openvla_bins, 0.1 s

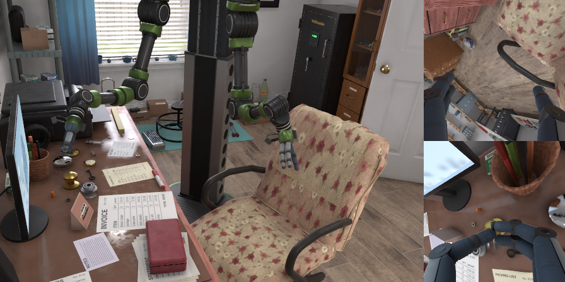R -574 48 1539, -27 96 -6, -30 -2 95, 0, tips 0 -8 129, 12 8 130, -12 8 130. L 306 96 1513, 14 97 -20, 44 12 89, 126, tips 0 75 145, 12 -74 147, -12 -74 147. Camera 882, 6 -89 -44

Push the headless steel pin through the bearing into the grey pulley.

127 128 122 122 117 135 0 128 128 128 128 128 128 128 128 128 128 128 128 128 128 128 255 128 128 128 128 128 128 128 128 128
